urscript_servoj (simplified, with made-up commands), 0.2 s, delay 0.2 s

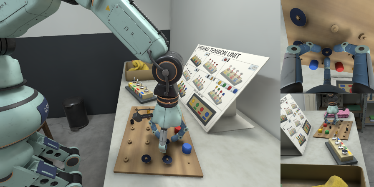R joints 40 58 71 7 45 -90, 445 -407 776, 0 0 -100, 71 71 0, 37, tips 0 -26 132, 23 13 133, -23 13 133. Torso joints 272. Camera 237 -686 1118, 37 83 -43, 90 -43 -5
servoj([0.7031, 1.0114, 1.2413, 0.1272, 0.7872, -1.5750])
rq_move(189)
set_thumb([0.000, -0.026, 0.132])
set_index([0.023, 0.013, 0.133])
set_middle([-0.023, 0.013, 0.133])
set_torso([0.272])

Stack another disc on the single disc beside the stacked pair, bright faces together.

rq_move(217)
set_thumb([0.000, -0.019, 0.133])
set_index([0.014, 0.008, 0.133])
set_middle([-0.016, 0.009, 0.133])
